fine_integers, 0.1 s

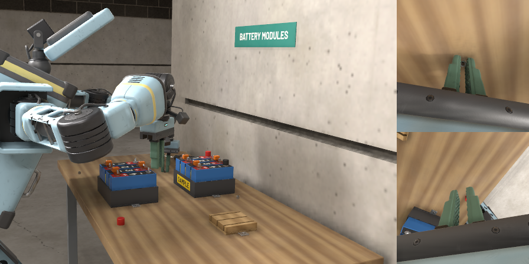R 370 -385 198, 0 0 -100, -73 -68 0, 13. L 618 201 15, -1 0 -100, -86 51 0, 9. Base. Camera -38 -1511 495, 42 89 -17, 91 -42 3
36990,-38541,19753,28751,-12591,-37,1282,61798,20057,1476,15491,-27259,-13,946,0,0,0

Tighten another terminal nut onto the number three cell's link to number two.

36974,-38540,19757,28750,-12592,-39,1282,61792,20085,1467,15499,-27258,-14,0,1,4,1
